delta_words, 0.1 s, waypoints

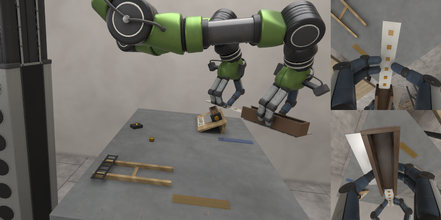R 289 166 593, -16 97 18, -82 -3 -57, 38, tips 0 -27 145, 12 28 146, -12 28 146. L 197 174 717, -2 100 -2, 82 3 57, 19, tips 0 19 129, 12 -17 131, -12 -17 131. Base. Camera 408, 2 27 96, 100 -7 0

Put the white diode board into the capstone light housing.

R up 2 tipaway 0 close 15t500529488i500476492m500477493 L right 1 up 1 near 2 tipaway 0 close 14t500491496i500507496m500506497 B500500500
